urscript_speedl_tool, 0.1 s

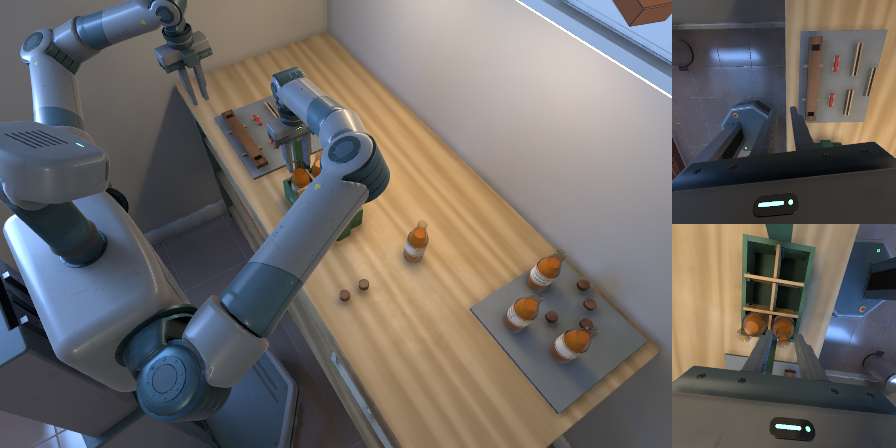R -100 869 784, 0 100 0, -85 0 -53, 42. L -380 776 948, 0 100 0, 78 0 63, 24. Base. Camera 1034, 0 83 56, 100 0 0

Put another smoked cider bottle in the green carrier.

speedl(in_tool([-0.002, -0.003, -0.031, 0.00, 0.00, 0.00]), a=5) # right
rq_move(171) # right
speedl(in_tool([0.000, 0.000, 0.000, 0.00, 0.00, 0.00]), a=5) # left
rq_move(208) # left
set_base([0.000, 0.000, 0.00])
